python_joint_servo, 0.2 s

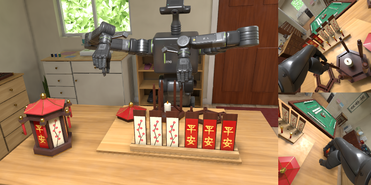R joints 123 66 -95 108 -100 76 -137, 510 -314 289, 6 0 -100, 100 1 6, 19, tips 15 23 124, 15 71 126, 7 43 74, -10 40 66, -22 39 60. L joints 114 28 -95 126 66 -89 99, 421 43 193, 5 1 -100, -100 0 -5, 4, tips 15 -31 124, 16 -57 126, 7 -45 63, -10 -43 55, -22 -42 51. Torso joints 241. Base. Camera 1505 74 589, -91 -21 -37, -20 98 -6
right.servo_j([2.147, 1.148, -1.654, 1.877, -1.745, 1.328, -2.395])
right.gripper.move(0.019)
right.move_thumb(0.015, 0.023, 0.124)
right.move_index(0.015, 0.071, 0.126)
right.move_middle(0.007, 0.043, 0.074)
right.move_ring(-0.010, 0.040, 0.066)
right.move_little(-0.022, 0.039, 0.060)
left.servo_j([1.987, 0.486, -1.662, 2.194, 1.153, -1.561, 1.724])
left.gripper.move(0.004)
left.move_thumb(0.015, -0.031, 0.124)
left.move_index(0.016, -0.057, 0.126)
left.move_middle(0.007, -0.045, 0.063)
left.move_ring(-0.010, -0.043, 0.055)
left.move_little(-0.022, -0.042, 0.051)
torso.move(0.241)
base.move(0.000, 0.000, 0.000)

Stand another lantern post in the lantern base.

right.servo_j([2.148, 1.150, -1.654, 1.878, -1.745, 1.329, -2.395])
right.move_index(0.014, 0.070, 0.126)
right.move_middle(0.006, 0.043, 0.074)
right.move_little(-0.021, 0.039, 0.060)
left.servo_j([2.012, 0.486, -1.637, 2.185, 1.192, -1.573, 1.707])
left.gripper.move(0.007)
left.move_thumb(0.016, -0.030, 0.124)
left.move_index(0.015, -0.059, 0.126)
left.move_little(-0.021, -0.042, 0.051)
